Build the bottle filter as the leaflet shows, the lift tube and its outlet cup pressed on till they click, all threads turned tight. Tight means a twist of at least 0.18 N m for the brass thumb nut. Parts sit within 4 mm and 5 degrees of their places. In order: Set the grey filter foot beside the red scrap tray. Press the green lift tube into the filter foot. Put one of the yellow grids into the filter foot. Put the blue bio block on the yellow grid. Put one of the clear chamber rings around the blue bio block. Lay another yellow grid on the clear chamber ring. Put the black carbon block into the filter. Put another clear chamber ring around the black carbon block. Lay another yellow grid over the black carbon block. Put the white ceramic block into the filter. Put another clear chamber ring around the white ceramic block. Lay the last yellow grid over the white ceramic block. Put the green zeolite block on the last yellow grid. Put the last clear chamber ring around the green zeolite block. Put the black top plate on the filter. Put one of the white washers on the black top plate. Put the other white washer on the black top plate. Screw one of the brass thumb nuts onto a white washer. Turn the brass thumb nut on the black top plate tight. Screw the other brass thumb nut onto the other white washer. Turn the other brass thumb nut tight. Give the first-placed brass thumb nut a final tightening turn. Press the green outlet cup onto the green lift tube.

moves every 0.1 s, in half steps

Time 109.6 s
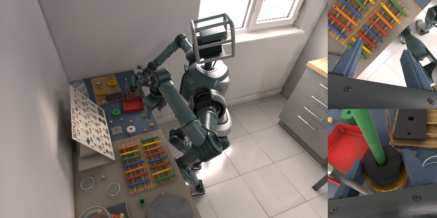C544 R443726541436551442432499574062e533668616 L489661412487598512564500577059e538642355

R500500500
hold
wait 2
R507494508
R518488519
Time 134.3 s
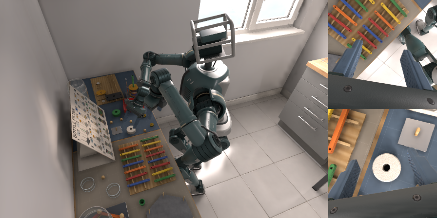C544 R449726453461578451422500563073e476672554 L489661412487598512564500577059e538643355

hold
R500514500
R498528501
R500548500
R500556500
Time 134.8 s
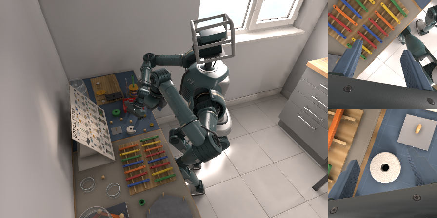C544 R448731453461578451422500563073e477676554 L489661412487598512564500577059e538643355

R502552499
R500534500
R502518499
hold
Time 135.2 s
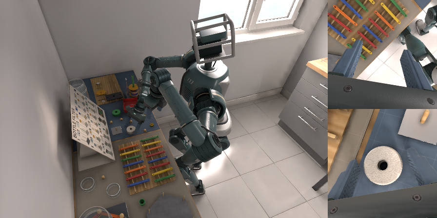C544 R448739453461578451422500563073e477681553 L489661412487598512564500577059e538643355

hold
R500500500500502500478
hold
R500500500
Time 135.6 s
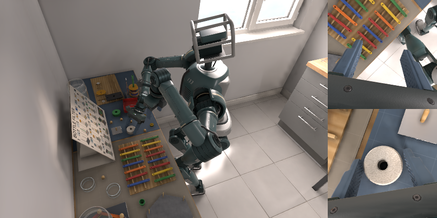C544 R448739453460578452423500564058e477681553 L489661412487598512564500577059e538643355

hold
hold
hold
R500500500500500500496
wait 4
R500486500
R499470503500498500500e496470506
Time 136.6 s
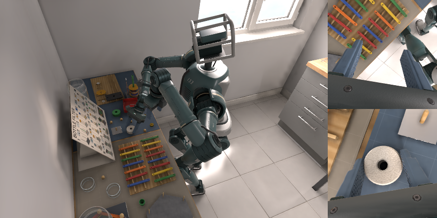C544 R448737453460578452423500564054e477681553 L489661412487598512564500577059e538643355

R497444514500496500500e497456519
R498424527502492499500e500446532
R496408538502488499500e506442547
R496400545500486500500e511438556 Le502496499
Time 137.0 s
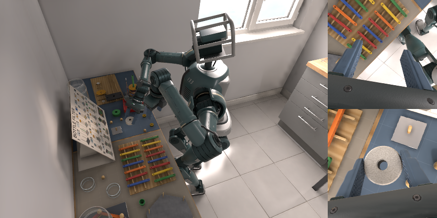C544 R448721459464578450419500558054e477670560 L489661412487598512564500577059e538642355

R496400549500486500500e517440560
R496402549500486500500e521444554
R496398549500484500500
R496402551499484498500
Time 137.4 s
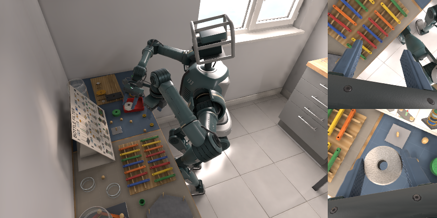C544 R447700470469578446413499549054e482659572 L489661412487598512564499577059e538643355

R494408560499482498500
R492422574500478500500
R491446587500474500500
R490464601500470500500
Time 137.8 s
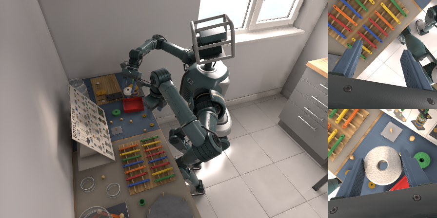C544 R446685487478578442406499534054e489656584 L489661412487598512564499577059e538643355

R491484609500468500500
R491496609500466500500
R490502611502466499500
R490502611502466499500e534512536
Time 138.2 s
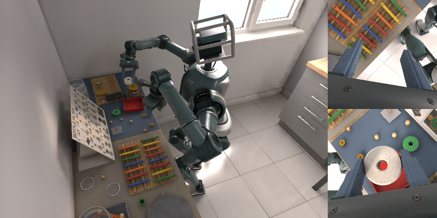C544 R444684510492578439401499511054e497661595 L489661412487598512564499577059e538643355

R492504611500466500500
R492508611500466500500
R491514609500468500500
R489518609502468499500
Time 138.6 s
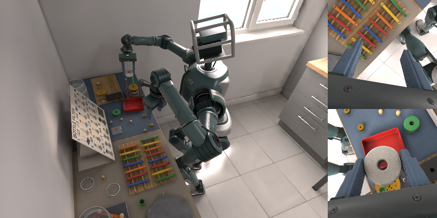C544 R442686533507578438401499488054e502664600 L489661412487598512564500577059e538643355

R490522605503470501500
R493522593501472502500
R496518566500480500500
R497512542502486499500
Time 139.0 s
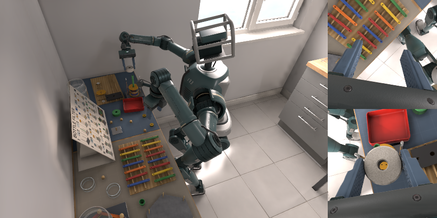C544 R441690550517578440404499471054e502666601 L489661413487598512564500577059e538643355

R497506519
hold
R500500500
hold
R501500497
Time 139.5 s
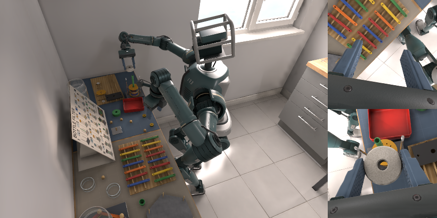C544 R441690552518579442405499469054e502666600 L489661412487598512564500577059e538643355

R505502490
R511504479
R520508462
R523508450498500501500e509500507
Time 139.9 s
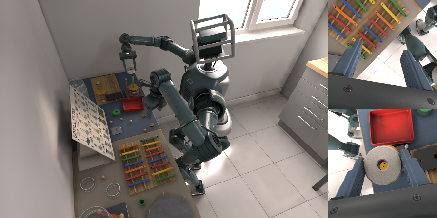C544 R443692546518579442405499469054e503666601 L489661413487598512564500577059e538643355

R521506455
R514506469
R507510484
R502514495
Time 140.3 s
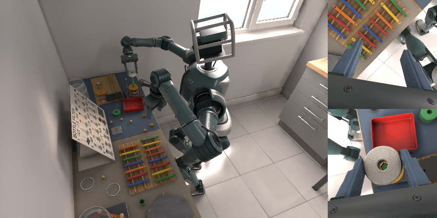C544 R446693540518579441405498469054e504667602 L489661412487598512564500577059e538642355

R500518500
R501522502
R501536502
R500554500
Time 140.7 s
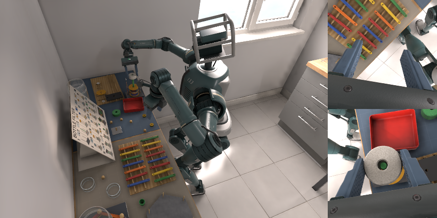C544 R446700540518579441405498469054e504669602 L489661412487598512564500577059e538642355

R500570500
R498572501
R500566500
R500554500
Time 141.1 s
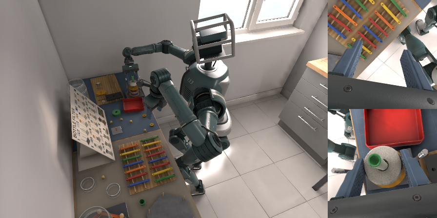C544 R446714540518579441405499469054e505674602 L489661412487598512564500577059e538642355

R500540500
R500524500
R500510500
hold
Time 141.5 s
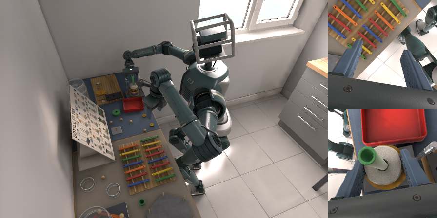C544 R446718540518579441405498469054e505676602 L489661412487598512564500577059e538642355

hold
R500502500500500500510
R500502500500500500506
hold
hold
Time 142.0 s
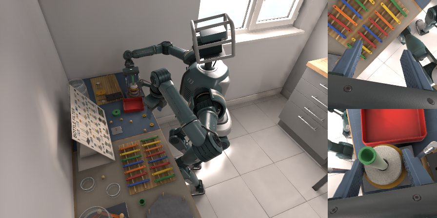C544 R446718540518579441405498469059e505676602 L489661412487598512564500577059e538642355

R500502500
hold
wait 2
R495496510 L493508492500500500523
R492488524 L485520482499502498500
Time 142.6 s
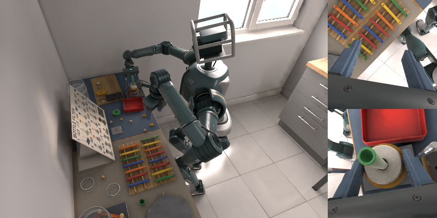C544 R445718542518579441405499469059e505676602 L489662411487598512564500577068e538643355

R485474544 L470538467497504497500
R480458559 L458552454497504497500
R478446569 L452562444497504497500
R480438570502504499500e496466501 L447568437497506497500
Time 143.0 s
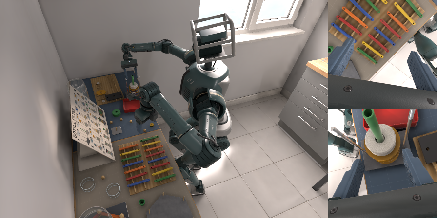C544 R441709554518579441405498469060e505673602 L480673402490599510566499575082e538649353

R503440551508514499500 L442570435495506498500
R527444524512526497500 L442572435494506496500
R545450504514532497500 L444570434494504496500
R548454496513534495500 L445570436497504497500e486506501
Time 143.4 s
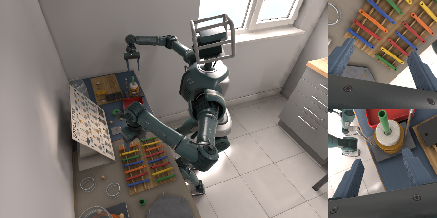C544 R447698559508583445401502488060e512667608 L468688388494600507569500572082e536653352

R549456494515534494500 L442572435497506497500e484496504
R549454494515534494500 L442572435495506498500e477494507
R547456494513534495500 L442568435495506498500e465502509
R547454494514534497500 L441568437495506498500e459500512
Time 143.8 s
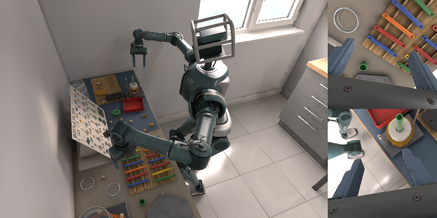C544 R457688558498588453401505513060e523663613 L456703374497600505572499569082e531653354

R550456496514534497500 L440570435495506498500e453498516
R550456496515534494500 L443570436495506498500
R550456496515534494500 L448566443495504498500
R550454496513534495500 L453562452495504498500
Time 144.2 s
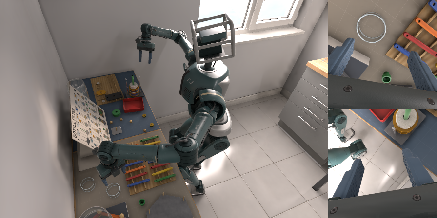C544 R468679557490593464408505538060e529661615 L445718361500600501575499566082e521654358

R551456497513532495500 L469548469
R551456497513532495500 L484534487
R552454495515534494500 L494518496
R552454495515534494500
